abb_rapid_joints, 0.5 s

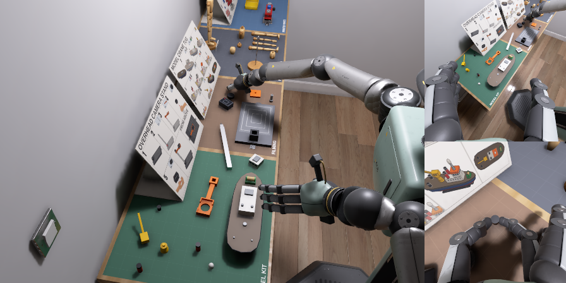R joints 77 58 -123 41 -18 -8 -137, 646 -799 20, 52 -54 -66, -69 -72 5, 10, tips 0 -15 145, 23 97 134, 0 13 147, -23 95 136. L joints 119 78 -60 144 -67 29 -148, 390 156 461, 48 -60 -64, -83 -55 -11, 126, tips 0 76 145, 23 -74 147, 0 -74 147, -23 -74 147. Torso joints 719. Base. Camera 491 733 1188, 11 -69 -72, -98 -17 1
T_ROB_R: MoveAbsJ [77.4,57.7,-123.4,41.0,-17.8,-8.1,-137.0], vmax, fine, tool0;
T_ROB_R: g_MoveTo 9.9;
T_ROB_R: Set_thumb [0.0,-14.6,145.0];
T_ROB_R: Set_index [23.0,97.2,133.8];
T_ROB_R: Set_middle [0.0,13.1,146.7];
T_ROB_R: Set_ring [-23.0,94.8,135.9];
T_ROB_L: MoveAbsJ [119.0,77.8,-60.5,143.8,-67.1,28.6,-148.3], vmax, fine, tool0;
T_ROB_L: g_MoveTo 126.1;
T_ROB_L: Set_thumb [0.0,75.8,144.9];
T_ROB_L: Set_index [23.0,-74.1,146.5];
T_ROB_L: Set_middle [0.0,-74.1,146.5];
T_ROB_L: Set_ring [-23.0,-74.1,146.5];
Set_torso [718.6];
Set_base [0.0,0.0,0.0];

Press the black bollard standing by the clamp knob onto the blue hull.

T_ROB_R: MoveAbsJ [79.0,58.6,-123.5,42.7,-18.6,-8.8,-137.6], vmax, fine, tool0;
T_ROB_R: g_MoveTo 0.0;
T_ROB_R: Set_thumb [0.0,-7.9,142.8];
T_ROB_R: Set_index [23.0,90.3,138.9];
T_ROB_R: Set_middle [0.0,3.8,143.8];
T_ROB_R: Set_ring [-23.0,86.6,141.0];
